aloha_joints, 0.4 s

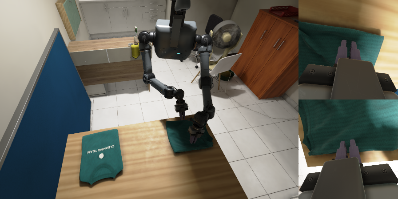R joints 29 -7 -41 80 -39 -75 66, 528 137 869, 40 27 -88, 32 -94 -14, 11. L joints 49 7 -10 47 -45 -70 68, 721 204 871, 32 -5 -94, 29 -95 15, 11. Torso joints 433. Base. Camera 1226 -49 1838, -66 -9 -75, -14 99 1
[0.860, 0.116, -0.181, 0.820, -0.783, -1.229, 1.180, 0.12, 0.514, -0.125, -0.714, 1.392, -0.674, -1.301, 1.151, 0.12, 0.433, 0.000, 0.000, 0.000]

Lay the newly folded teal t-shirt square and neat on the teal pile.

[0.836, 0.123, -0.263, 0.797, -0.708, -1.148, 1.142, 0.04, 0.514, -0.134, -0.687, 1.304, -0.675, -1.234, 1.121, 0.03, 0.433, 0.000, 0.000, 0.000]
